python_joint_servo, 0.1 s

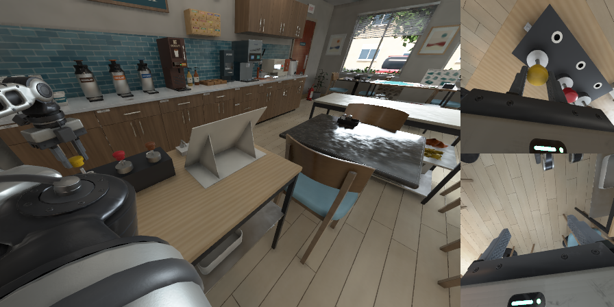R joints -6 137 42 99 -36 105 -142, 311 -256 445, 0 0 -100, 0 100 0, 110. L joints 76 135 -79 78 100 -93 -117, 4 695 199, 0 0 -100, 87 49 0, 36. Torso joints 385. Base. Head 48 32. Camera 100 66 480, 57 63 -54, 74 -67 0
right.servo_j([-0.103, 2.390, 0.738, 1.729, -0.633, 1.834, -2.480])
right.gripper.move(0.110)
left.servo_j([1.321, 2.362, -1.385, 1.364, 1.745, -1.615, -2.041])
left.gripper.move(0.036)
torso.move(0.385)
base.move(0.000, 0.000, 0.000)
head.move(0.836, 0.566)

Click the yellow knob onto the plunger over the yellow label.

left.servo_j([1.331, 2.362, -1.403, 1.368, 1.740, -1.603, -2.039])
left.gripper.move(0.025)
head.move(0.833, 0.566)
